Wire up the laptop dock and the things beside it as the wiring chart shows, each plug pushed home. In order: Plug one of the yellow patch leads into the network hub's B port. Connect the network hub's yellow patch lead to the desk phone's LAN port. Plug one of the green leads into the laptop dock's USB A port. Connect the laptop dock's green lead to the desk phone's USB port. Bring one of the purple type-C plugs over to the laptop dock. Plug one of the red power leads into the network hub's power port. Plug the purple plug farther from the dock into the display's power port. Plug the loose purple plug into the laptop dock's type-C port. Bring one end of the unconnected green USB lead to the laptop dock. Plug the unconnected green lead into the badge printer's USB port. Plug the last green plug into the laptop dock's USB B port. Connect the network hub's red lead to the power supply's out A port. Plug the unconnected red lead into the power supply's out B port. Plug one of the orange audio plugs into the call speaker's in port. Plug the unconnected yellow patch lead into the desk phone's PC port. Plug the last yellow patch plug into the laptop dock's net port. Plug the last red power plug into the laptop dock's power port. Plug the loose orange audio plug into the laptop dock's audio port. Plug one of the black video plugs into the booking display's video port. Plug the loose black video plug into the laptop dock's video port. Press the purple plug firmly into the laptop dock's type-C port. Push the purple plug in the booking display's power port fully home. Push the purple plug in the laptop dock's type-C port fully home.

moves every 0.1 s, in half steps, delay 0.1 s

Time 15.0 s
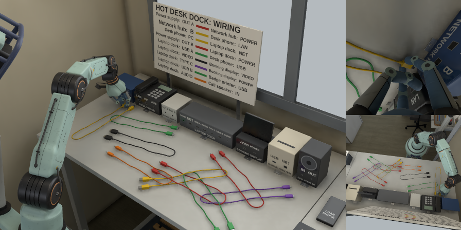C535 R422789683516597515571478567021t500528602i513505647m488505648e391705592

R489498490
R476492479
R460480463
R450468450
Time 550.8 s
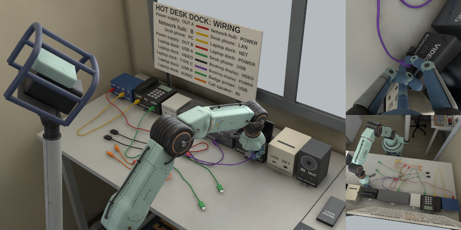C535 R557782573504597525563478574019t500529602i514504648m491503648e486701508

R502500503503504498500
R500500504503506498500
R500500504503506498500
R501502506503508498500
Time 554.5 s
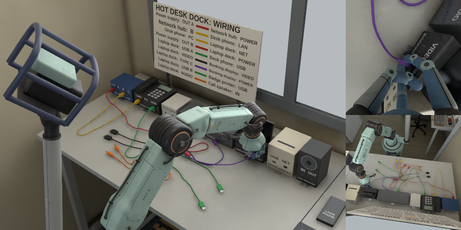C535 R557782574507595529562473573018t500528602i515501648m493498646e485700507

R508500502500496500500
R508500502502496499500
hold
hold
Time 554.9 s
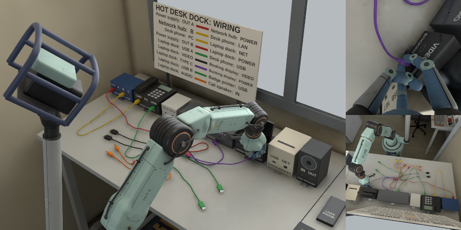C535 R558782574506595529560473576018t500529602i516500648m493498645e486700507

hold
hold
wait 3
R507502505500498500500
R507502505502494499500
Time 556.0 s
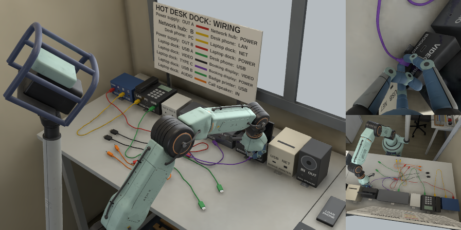C535 R558782574505595530555472578018t500529602i516499648m494497645e486701507

R504502507502510499500
R504502507502512499500
R504500507502512496500
R504500507502510496500
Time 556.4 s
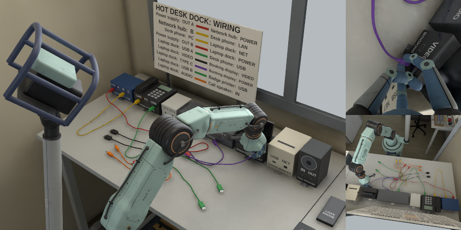C535 R558782574508595531561471574018t500528602i516499648m494497645e485700507

R506502506502502499500
R507502505502494499500
R509502504502492499500
R506502503500492500500
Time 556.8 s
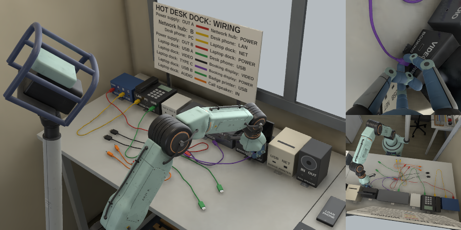C535 R558781574508594532560470574018t500529602i516499648m494497644e485699506

hold
R506502503501502497500
hold
R505502504
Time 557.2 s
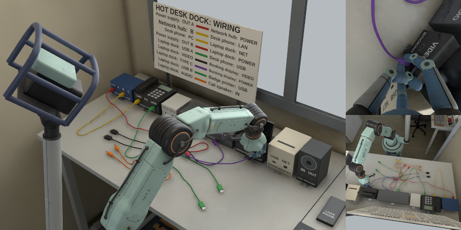C535 R558781574508594532559470575018t500528602i517500648m495497644e485699506

hold
hold
hold
R507502505500498500500
R507502505502494499500
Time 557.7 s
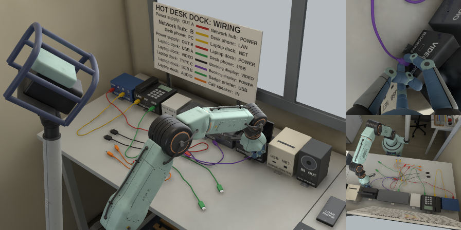C535 R558782574508594532559470575018t500529602i517500648m495497644e485699506

R509502504502492499500
R509502504501494497500
R507502505502502496500
R506502506503508498500
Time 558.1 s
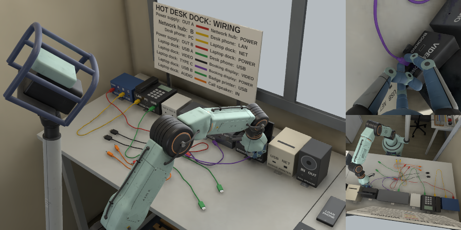C535 R559782574507594533555469578019t500528602i518500648m496496643e486700507

R504502507502510499500
R504502507502512499500
R505502504501512497500
R505502504501510497500
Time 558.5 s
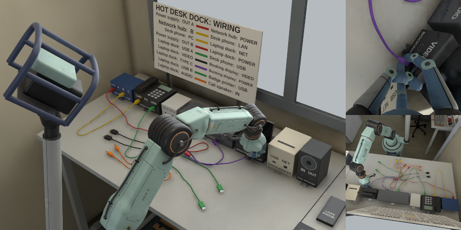C535 R558782575510594533560468573019t500528602i519501649m498495642e485699506

R506500506502502499500
R509500504502494499500
R510502501501492497500
R507500500501494497500m491514507
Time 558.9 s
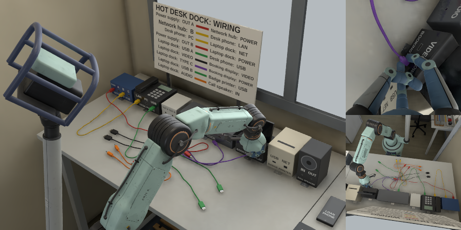C535 R559782575510594534559467573020t500529602i519504650m500493641e484699506

Rm484525510
R507500500500502500500i472498487m486532510
Ri480500491m486533507
Ri485502494m493529504
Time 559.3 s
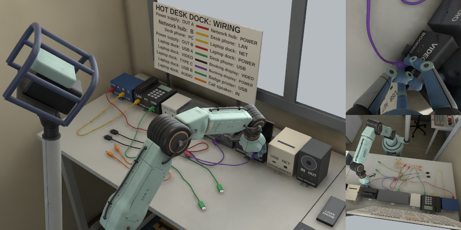C535 R558782575510593534558467574019t500528602i509502646m485502649e484699506

Rm500524501
hold
hold
hold
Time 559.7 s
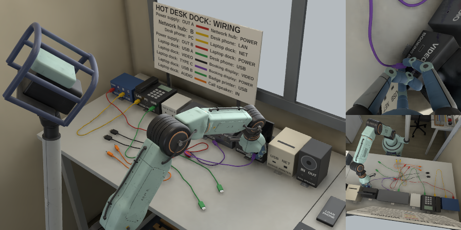C535 R558782574510594534559467574019t500529602i508503646m484505650e484698506

hold
hold
hold
hold
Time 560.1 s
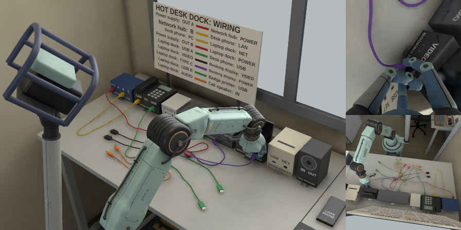C535 R558782574510594534559467574019t500528602i508503646m484505650e484698506

R507500505
R503500501
R498500497
R496498493
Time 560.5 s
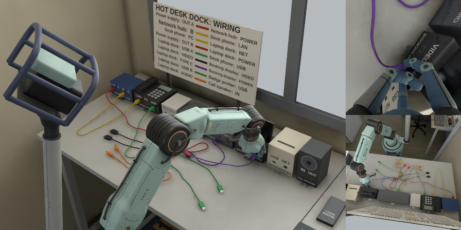C535 R557782574510593534559467573021t500528602i506505646m482509651e483698505

R494498490
R491498489m503515499
R494498494i495502498m503513499
R499500498i498504500m504511498
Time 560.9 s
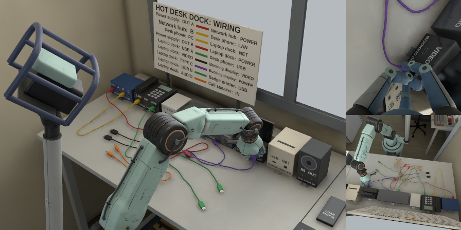C535 R555782572510593534559466574026t500529602i499505642m481523652e481695504

Ri499505501m505512498
hold
hold
R500500500500500500500i498503499
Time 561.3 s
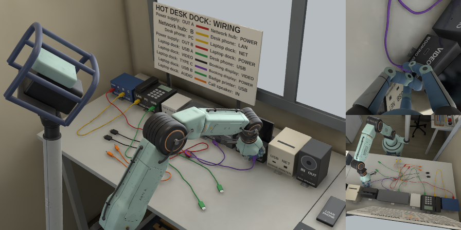C535 R555782571510594534559467574029t500529602i499508644m482526651e481695504

Rm505510498
Ri497502499m506508497
Rm507507497
hold
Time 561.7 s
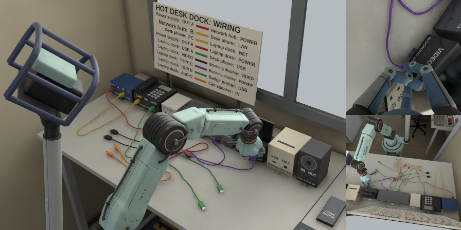C535 R555783571510594534559467574031t500528602i499509643m483528651e481695503

Rm507506498
Ri497502499m507505497
Rm508505497
Ri496502498m508504497
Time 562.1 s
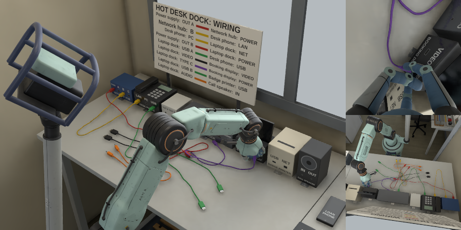C535 R555783571510594534559467574030t500529602i499509644m484528650e481695503

Ri496503498m508503497
Rm508502497
hold
Ri497504499m508501497
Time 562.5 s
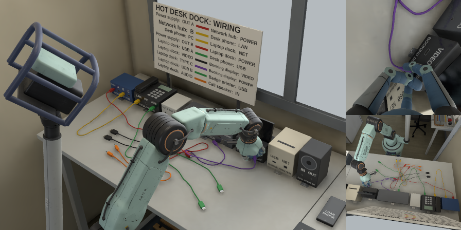C535 R555783571510594534559467574030t500528602i498508643m485528650e481695503

R502500503i497505500m508500497
Rm508499497
R495500496496502500500i497506500m509498497
R489502485491508501500
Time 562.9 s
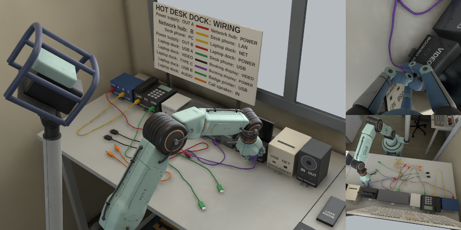C535 R554783571510594533560468574030t500528602i499508643m485529649e481695503

R482506478486514504500i499505500m504495499
R478508474482516506500m502493499
R478510474480518505500i500505501m501493500
R478510474480518505500
